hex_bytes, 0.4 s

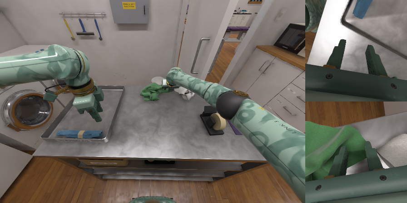R 113 452 588, -1 81 58, 100 1 0, 33. L -216 325 253, 0 100 -1, -26 1 97, 40. Base. Head 0 45. Camera 477, 0 71 71, 100 0 0

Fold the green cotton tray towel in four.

7F37FD813800800800B3E800800800800800800A3B800800800800800
